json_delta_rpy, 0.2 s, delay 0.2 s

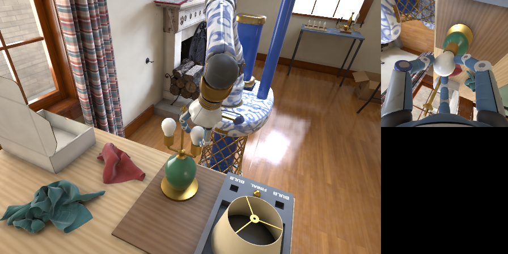R 502 24 287, -29 -24 -93, 91 -36 -19, 44, tips 0 -31 147, 26 15 147, -26 15 147. Base. Camera 1039 202 704, -76 -29 -58, -40 91 7

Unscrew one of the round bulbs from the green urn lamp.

{"arm": {"position": {"x": -0.9, "y": 0.2, "z": -0.1}, "rotation": {"roll": 0.1, "pitch": -0.4, "yaw": 23.2}, "grip": 0.19, "thumb": {"thumb_x": 0.0, "thumb_y": 1.7, "thumb_z": -0.7}, "index": {"index_x": -2.7, "index_y": -1.7, "index_z": -1.3}, "middle": {"middle_x": 2.7, "middle_y": -1.3, "middle_z": -1.3}}}
